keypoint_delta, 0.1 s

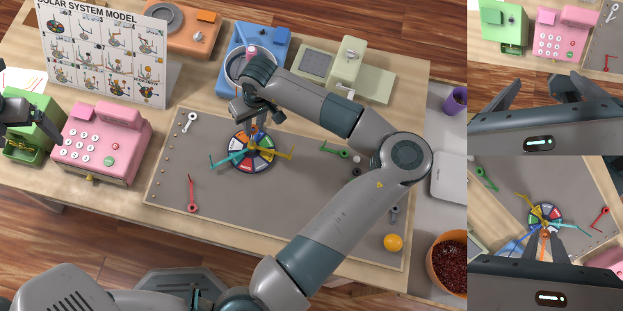R 47 999 482, -1 100 0, -89 -1 -46, 28. L -495 873 390, 0 100 0, 100 0 4, 128. Base. Camera 1177, -1 93 37, 100 1 0

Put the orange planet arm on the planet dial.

R501526500475500487525500513 L500500500 B500500500
